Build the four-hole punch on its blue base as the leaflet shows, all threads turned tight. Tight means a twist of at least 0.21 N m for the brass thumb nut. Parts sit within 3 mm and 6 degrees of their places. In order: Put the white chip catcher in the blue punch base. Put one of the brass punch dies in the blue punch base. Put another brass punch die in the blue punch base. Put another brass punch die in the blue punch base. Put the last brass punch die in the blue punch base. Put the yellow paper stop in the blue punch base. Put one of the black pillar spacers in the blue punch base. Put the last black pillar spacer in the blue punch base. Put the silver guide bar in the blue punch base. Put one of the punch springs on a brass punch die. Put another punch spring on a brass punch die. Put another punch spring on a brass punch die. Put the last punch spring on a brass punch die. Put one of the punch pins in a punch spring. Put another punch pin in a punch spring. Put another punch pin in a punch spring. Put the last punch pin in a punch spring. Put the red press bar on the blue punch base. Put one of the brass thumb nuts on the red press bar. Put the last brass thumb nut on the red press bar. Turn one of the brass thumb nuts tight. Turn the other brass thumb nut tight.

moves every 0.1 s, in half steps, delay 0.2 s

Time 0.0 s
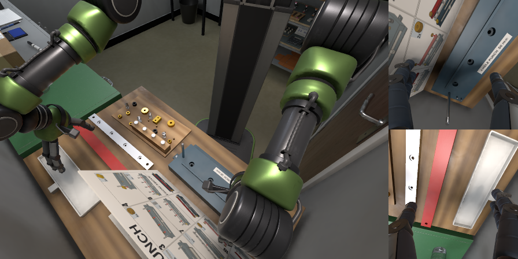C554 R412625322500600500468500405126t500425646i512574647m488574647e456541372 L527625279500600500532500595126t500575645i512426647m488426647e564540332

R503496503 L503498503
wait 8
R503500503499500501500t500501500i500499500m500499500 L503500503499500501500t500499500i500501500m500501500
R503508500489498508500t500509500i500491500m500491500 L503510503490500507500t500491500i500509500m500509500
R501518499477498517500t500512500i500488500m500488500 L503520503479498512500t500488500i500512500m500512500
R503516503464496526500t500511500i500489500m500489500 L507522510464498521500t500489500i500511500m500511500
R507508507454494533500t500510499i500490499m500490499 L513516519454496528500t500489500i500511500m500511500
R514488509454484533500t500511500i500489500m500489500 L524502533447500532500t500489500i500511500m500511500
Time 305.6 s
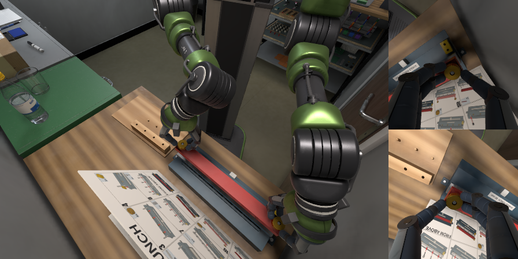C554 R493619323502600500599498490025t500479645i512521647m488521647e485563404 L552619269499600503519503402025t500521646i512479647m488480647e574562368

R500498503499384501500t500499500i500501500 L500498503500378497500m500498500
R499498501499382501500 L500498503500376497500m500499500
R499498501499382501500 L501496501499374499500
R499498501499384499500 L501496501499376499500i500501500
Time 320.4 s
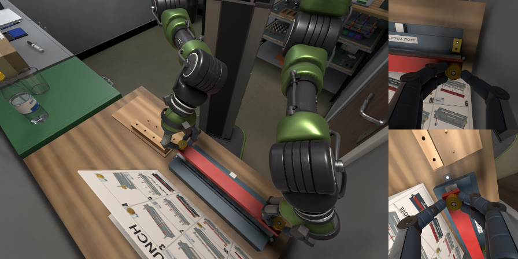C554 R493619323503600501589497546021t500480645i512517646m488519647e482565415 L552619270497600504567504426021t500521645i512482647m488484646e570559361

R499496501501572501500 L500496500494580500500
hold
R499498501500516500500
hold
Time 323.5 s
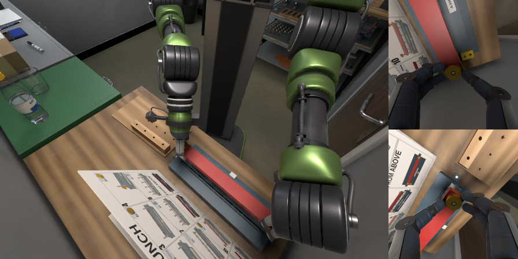C554 R493619323500600502503498600028t500477645i512522647m488522647e479567424 L552619270498600499593502535028t500523645i512477647m488478647e565550345

R501498501500516500500t500503499i500498499m500496499 L499498501499518501500i500501500m500506500
R499498501500530500500t500507497i500496498m500494498 L499498501500534500500t500496499i500503499m500502499
R499500501500548500500t500509497i500495498m500492498 L500500503500556500500t500491497i500505498m500503498
R500500503500578500500 L500500503500590500500t500490497m500502498
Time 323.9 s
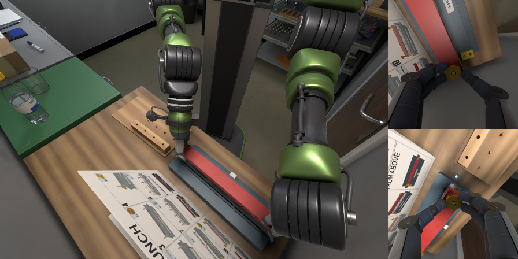C554 R494619323500600503508497600023t500478646i512518647m488520647e479567424 L552619270497600499595503530023t500523646i512482648m488483647e565551346

R500498503500604500500i500494498m500491497 L499498501499618501500
R500498503500620500500 L499498501499638499500i500505498m500504499
R500498503499628501500t500509497 L499498501499646499500t500491498i500506498
R499498501500632503500 L499498501499650499500t500490497m500505498
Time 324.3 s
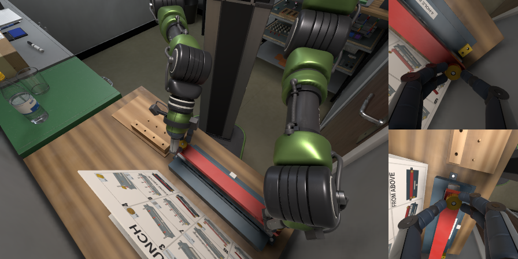C554 R493619323502600503543497590021t500480645i512517647m488518647e480566421 L552619270496600501599504488021t500521645i512482647m488483646e566555352

R499498501500630503500 L499498501497648500500
R499498501500620503500 L499498501497636500500
R500498503500604503500 L500496500496618501500
R499496501501572501500 L500496500496580501500
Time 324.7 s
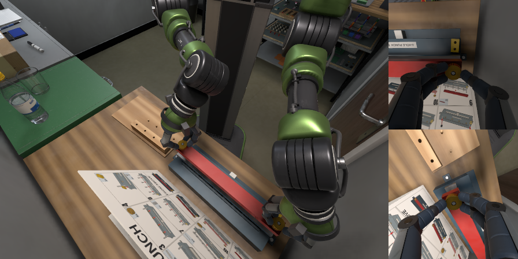C554 R493619323503600501592497539020t500480645i512517646m488518647e483565412 L552619270498600504559504419020t500521645i512482647m488484646e571561364

hold
hold
R499498501 Li500508497m500506498
hold
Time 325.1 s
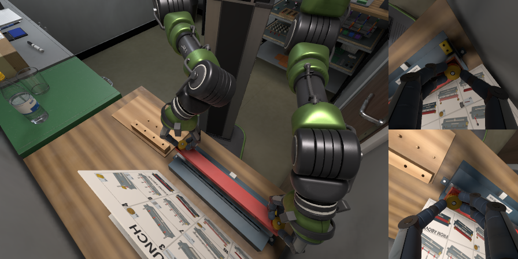C554 R493619323502600500600498494020t500480645i512518647m488518647e485563405 L552619269500600503511503401020t500520645i512482647m488483646e574563369

hold
R499498501500498500500t500504499i500497499m500496499 L499498501500498500500t500496499i500504499m500503499
R499498501499492499500t500501500i500499500m500499500 L499498501500494500500t500501500i500500501m500501500
R500498500499478499500t500498500i500501500m500501500 L499498501500478500500t500502500i500498500m500499500
R500498500500460500500t500497500i500503500m500503500 L500498503500456500500t500503500i500497500m500497500
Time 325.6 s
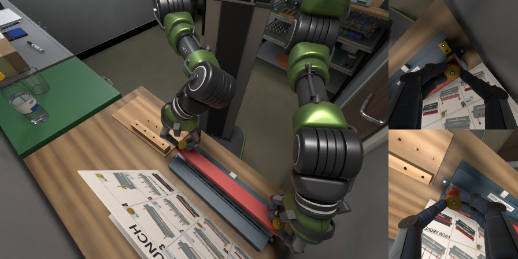C554 R493619323502600500600498492020t500481645i512518647m488519647e485563405 L552619269500600503509503400020t500520645i512481647m488483646e574563369

R501500501500436500500t500497500i500503500m500503500 L500498503500426500500t500503500m500497500
R500500503500414500500 L500498503500402500500i500498500
R500500503500400500500 L501498501499386499500t500501500i500498500m500498500
R500498503500394500500i500502500m500502500 L500498503499378499500m500498500
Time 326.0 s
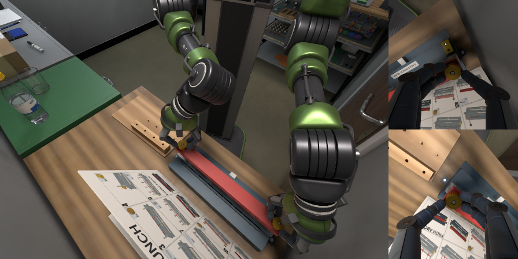C554 R493619323502600500600498506025t500478645i512520647m488520647e485564407 L552619270499600503523503403025t500522645i512479647m488480647e573562367

R499498501500392500500 L501496501499376499500i500499499
R499498501497390500500 L500496500499374499500
R499498501497390500500m500500499 L500496500500374497500
R499498501497392500500 L500498503501376499500
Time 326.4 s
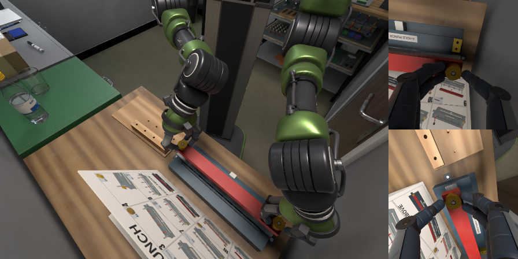C554 R494619323502600503577496563029t500477645i512523647m488523647e482565416 L552619270497600502581504442029t500524645i512477647m488478647e569559360

R499498501497402500500 L501496504501388499500
R500498500497416500500 L501496504501404499500
R500498500497444500500 L503496503501434499500
Rt500499500
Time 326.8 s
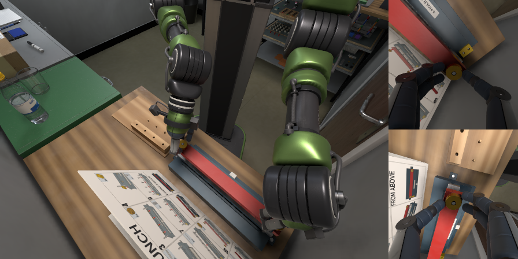C554 R494619323501600503534497594029t500477645i512523647m488523646e479566422 L552619270496600500600504499030t500524645i512477646m488477647e566553350

R500498503500488500500 L501498501
hold
R500498503500498500500
hold
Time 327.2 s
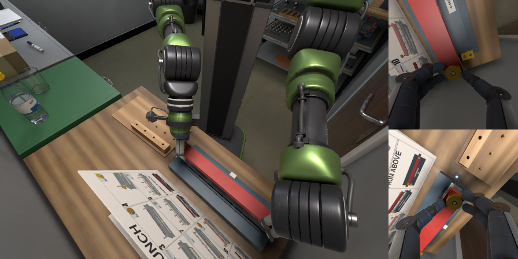C554 R494619322500600502504498600030t500476645i512523647m488523646e479567424 L552619270497600499594503535030t500524645i512477646m488477647e565550345

hold
R500500503
R500500503500502500500t500505500i500494499m500496500 Lt500495500i500504500m500505500
R500500503500504500500 L500498503499504499500
R500500503500508500500t500505500i500494500m500496500 L500498503500508500500i500504500m500505500
R500500503500510500500t500499500i500499500m500496500 L499498504500514500500t500501500i500504500m500505500
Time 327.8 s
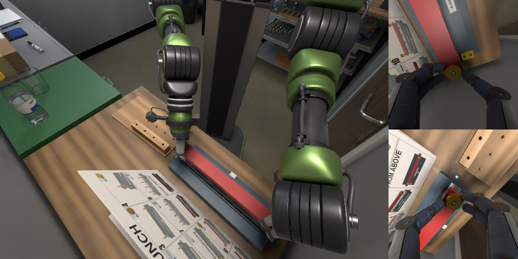C554 R494619322500600502503498600029t500476645i512523647m488522646e479567424 L552619270497600500594503535028t500523645i512477646m488478647e565550345

R500500503500520500500t500499500i500501500m500496500 L499498501500526500500i500504500m500502500
R499500501500538500500t500503499i500498499m500499500 L499498501500544500500i500505500m500500499
R499500501500562500500t500508498i500495499m500498499 L499500501499572501500t500499499i500499500m500501499
R499498501500590500500t500509498m500497499 L500500503499604501500t500494498i500501499m500504499
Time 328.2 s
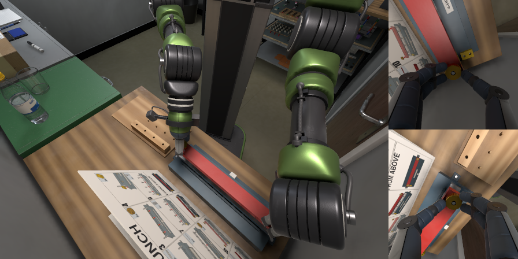C554 R494619323500600503509497600024t500478646i512519647m488519647e479567424 L552619270497600500596503528023t500523646i512482647m488483647e565551346

R500498503500610500500t500506498i500496499 L500500503500628500500t500491498i500503499m500506499
R500498503499624501500t500506498m500495498 L501498501499642499500t500491498i500505499m500506499
R500498503499628501500t500507498i500496499m500494498 L499496501499648499500i500506498
R500498503499630501500t500508498i500495499m500494498 L499496501497650500500t500491497i500506498m500506498
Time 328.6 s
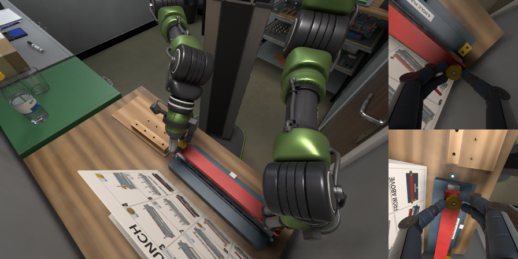C554 R493619323502600503549496587022t500480645i512518647m488520647e480566420 L552619270496600501598504479022t500522645i512482646m488484646e567556354

R499498501500624503500t500509497i500495498m500494498 L500496500497644500500
R499498501500612503500m500494498 L500496500497630500500
R499496501501586501500 L500496500494598500500
R499496501501552501500i500494498 L500496500494560500500t500495499i500504499m500504499
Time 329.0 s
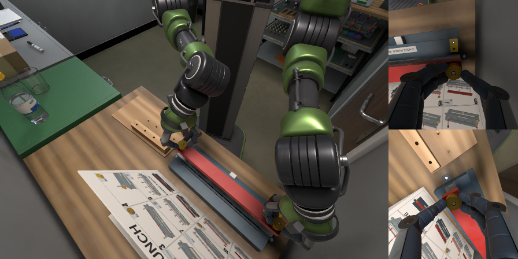C554 R493619323503600500594497533021t500480645i512518647m488519646e483565412 L552619270498600504550505414020t500521645i512483646m488485646e572561365

hold
Lt500495499i500505498m500506498
L500498500t500494498i500507497
Lt500494498i500508497m500508497
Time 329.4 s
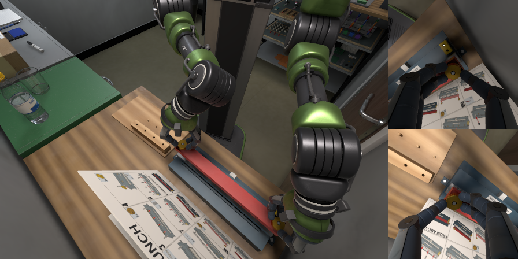C554 R493619323502600500600498497020t500481645i512518646m488519646e485563406 L552619270500600503509503400021t500521645i512482647m488484647e574563369

Rt500505499i500495499m500495499 Lt500495498i500506498m500506497
R501500501500498500500t500502500i500498500m500498500 L500498500500498500500t500499500i500502500m500502500
R501500501500492500500t500499500i500501500m500501500 L501498501500492500500t500501500i500499500m500499500
R501500501500478500500t500498500i500502500m500502500 L501498501501476499500t500503500i500498500m500498500
R499500501500462500500t500497500i500503500m500503500 L501498501501454499500t500504500i500497500m500497500
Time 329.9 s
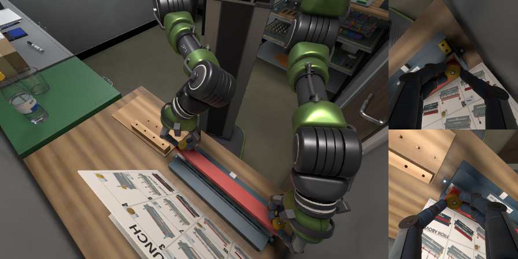C554 R493619323502600500600498496021t500480645i512519647m488519647e485563405 L552619269500600502508502400021t500520645i512481647m488483647e574563369

R499500501501438499500 L500500503501426501500i500497500
R499498501499416499500 L500498503500402500500t500501500m500498500
R500498503499402499500 L500498503500386500500m500497500
R500498503499396499500 L500496503499378499500
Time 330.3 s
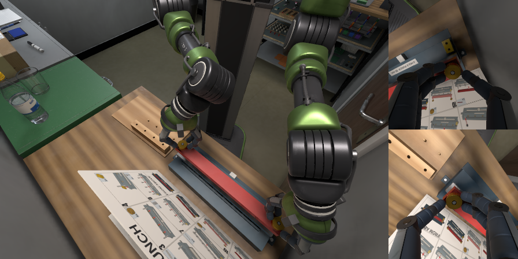C554 R493619323502600501598497520027t500478645i512522647m488522647e485564408 L552619269499600503536503407028t500524645i512478647m488480647e573562367

R500498503500394500500i500501500 L501496501499376499500
R499498501499394501500t500499500 L501498501499374499500
R500498500497394500500 L501498501500374497500
R500498500497394500500 L500498503500376497500
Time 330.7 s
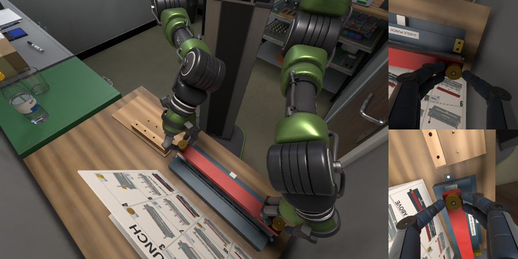C554 R494619323502600503571496570028t500477645i512522647m488522647e482566416 L552619270497600502586504449029t500524645i512477647m488478647e569559360

R499498501497402500500 L501496501501388499500
R499498501497416500500 L501496501501404499500
R499498501497444500500 L501496504501434499500
Lt500500501
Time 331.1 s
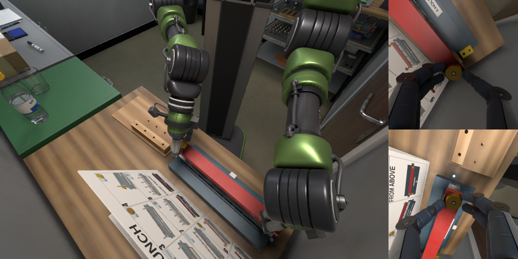C554 R494619323501600503521497598029t500476645i512523647m488522647e479566422 L552619270497600499599503514030t500524645i512477647m488477647e566553350

hold
hold
hold
hold
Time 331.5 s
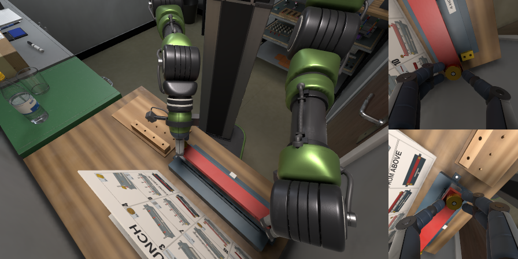C554 R493619322500600502503498600029t500476645i512523647m488522647e479567424 L552619270498600499594502535030t500524646i512477647m488477647e565551346

R500500503500502500500t500505500i500494500m500495500 L500498500500502500500t500494500i500506500m500506500
R500500503500504500500 L500498500500506500500
R500500503500508500500t500505500i500494500m500495500 L500498500500510500500t500493500m500506500
R501500501500516500500t500499500i500497500m500500499 L499498501499518501500t500499499i500506499m500507499
R501500501500530500500t500504499i500497499m500497499 L499498501499534501500t500496498i500502499m500503499
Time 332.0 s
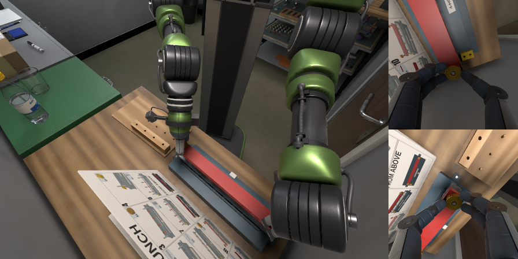C554 R493619322500600502504498600023t500479646i512519647m488520647e479567424 L552619270498600500594502534023t500521647i512481647m488481647e565550345

R500500503500550500500t500508497i500495498m500495498 L499498501500556500500t500492497i500504498m500505498
R500498503500578500500t500511496i500493497m500493498 L500500500500590500500t500488496i500505498m500506497
R500498503500602500500 L500498500500618500500t500487496i500506498
R500498503500620500500t500509497i500494498 L500498500497638500500m500506498
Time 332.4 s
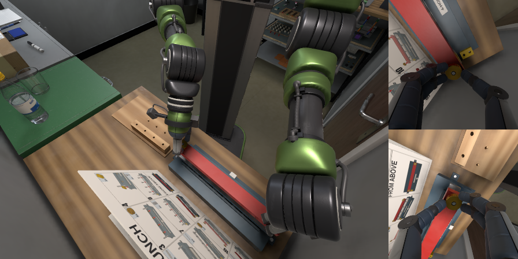C554 R493619323501600503523497597022t500479646i512518647m488519646e479567423 L552619270497600500599503513021t500522646i512483646m488483647e565552348

R500498503499628501500 L499498501497648500500
R500498503499632501500 L499498501497650500500
R501498501500630503500 L497498500497648500500
R499498501501620501500 L497498500497638500500
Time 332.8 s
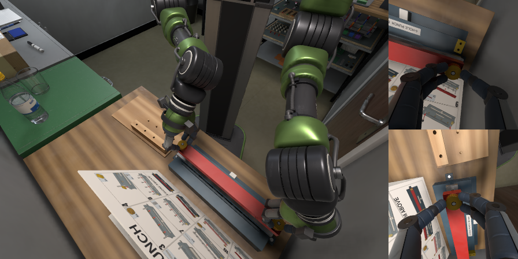C554 R493619323503600502571496570021t500479645i512517647m488519646e481566418 L552619270497600502587504450020t500520646i512483646m488483647e568558358

R499498501501604501500 L497496500497618500500
R499498501501570501500 L497496500494580500500
hold
hold
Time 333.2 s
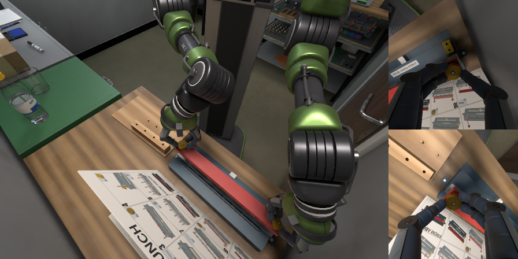C554 R493619323503600500599497510021t500480645i512517647m488519646e484564408 L552619270500600504527504404020t500520646i512483646m488483647e573562367

R499498501500506500500 L499498501499506501500
hold
Lt500491497i500508497m500508497
hold
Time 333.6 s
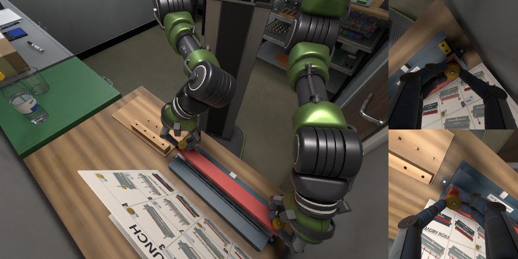C554 R493619323502600500600498493021t500480645i512518647m488519646e485563405 L552619269500600502509502400020t500519646i512482647m488482647e574563369

R500498500500498500500t500504499i500497499m500497499 Lt500495499i500504499m500504499
R500498500500496500500t500501500i500499500m500499500 L499498501500496500500t500499500i500500501m500500501
R500498500500486500500t500498500i500501500m500502500 L499498501500486500500t500501500i500498500m500498500
R500498500500470500500t500497500i500503500m500503500 L499498501500468500500t500503500i500497500m500497500
R499498501501448499500m500503500 L500500503500442500500t500504499i500496499m500496499
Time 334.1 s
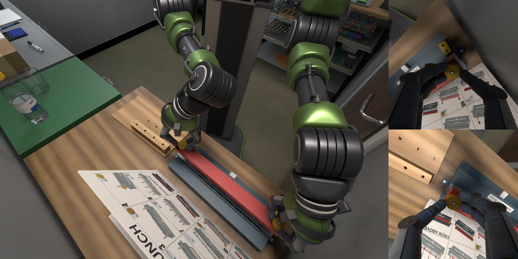C554 R493619323502600500600498494023t500479646i512518647m488519646e485563405 L552619269500600502509503400021t500520646i512481647m488481648e574563369

R499500501501424499500m500502500 L500500503500414500500
R499498501499406499500 L500498503500392500500t500502500
R500498503499396499500i500502500 L501496501499380499500m500498500
R500498503497394500500 L501496501500376497500m500499500
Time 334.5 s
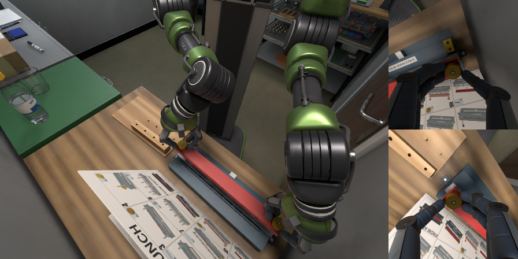C554 R493619323503600501597497524028t500477645i512521647m488522646e484564408 L552619269498600503542504409029t500523645i512477646m488478647e573562367

R500498503499392501500m500501500 L501498501500374497500
R499500501499392501500 L501498501500374497500
R500500500499392499500 L501496501499376499500i500501500
R500498500499398499500 L500496503499382499500
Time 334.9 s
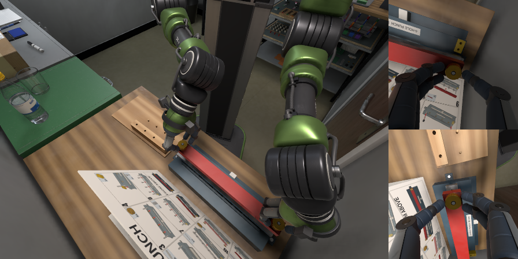C554 R494619323502600503566497575029t500476645i512523647m488523646e482566417 L552619270497600502590504457030t500524646i512476646m488477647e569558359

R500496500497408500500 L501496504501392499500
R499498501497428500500 L501496504501418499500
R499498501497456500500 L503496503501450499500
hold
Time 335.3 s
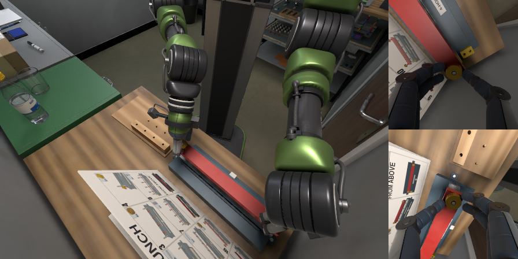C554 R494619323501600503516497599029t500476645i512523647m488523646e479566423 L552619270497600499598503521030t500524646i512477646m488477647e565553349

L501498501
hold
hold
R500498503500502500500t500504500i500495500m500496500 L500498503500504500500t500495500i500503501m500505500
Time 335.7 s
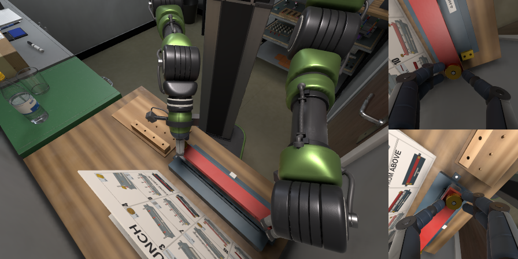C554 R494619322500600503503497600029t500476645i512523647m488523646e479567424 L552619270498600499594503535030t500524646i512477646m488477647e565550345

R500498503500506500500t500505500i500494500m500495500 L500498503500506500500t500494500i500504501
R500498503500510500500t500505500 L500500503500510500500t500494500i500505500m500506500
R501498501500516500500t500499500i500494500m500495500 L499500501500518500500t500500499i500506500m500506500
R500500503500530500500t500502499i500498499m500499499 L499498501500534500500i500506499m500506499
R499500501500548500500t500506498i500496498m500498499 L499498501500556500500t500495498i500503499m500502499
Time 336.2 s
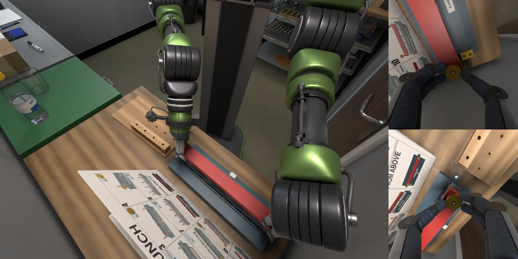C554 R494619323500600503504497600023t500479646i512519647m488520647e479567424 L553619270498600499594502534024t500521646i512480647m488480647e565551346

R499500501500576500500t500510497i500495498m500496499 L499500501499590501500t500489497i500503498m500502498
R500500503500602500500t500507498i500496499m500496499 L500500503499618501500
R500498503499620501500 L499498501499638501500i500504499m500503499
R500498503499628501500t500507498 L499498501499646499500t500490497i500505498m500504499
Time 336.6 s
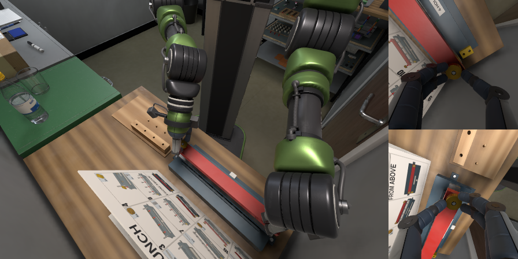C554 R493619323501600503529497596021t500480645i512517647m488519646e479566422 L552619270497600500600503506021t500522646i512482647m488483646e565553350

R500498503499630501500t500508497i500495498m500496498 L499498501499650499500t500490497i500507498m500505499
R500498503500628503500t500509497m500495498 L499498501497648500500t500489497
R499498501501618501500i500494498 L499498501497638500500
R499498501501602501500 L499498501496618501500
